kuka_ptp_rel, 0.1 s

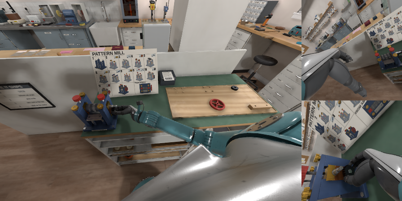R joints 15 23 -37 109 7 -32 135, 513 -34 931, 44 90 0, 75 -36 -55, 33, tips 15 22 124, 23 70 125, 5 70 126. L joints 120 48 -57 109 89 -115 59, 413 230 1322, 0 0 -100, -100 0 0, 96, tips 15 12 123, 21 -106 124, 4 -106 125. Torso joints 328. Base. Head -30 48. Camera 129 -40 1383, 58 -33 -74, -50 -87 0

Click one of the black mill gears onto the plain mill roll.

R: PTP_REL {A1 0.17, A2 -0.15, A3 -0.05, A4 -0.24, A5 0.03, A6 0.01, A7 -0.05}
R: GRIP(17.2)
L: PTP_REL {A1 -0.04, A2 0.02, A3 -0.02, A4 -0.04, A5 -0.04, A6 0.04, A7 -0.07}
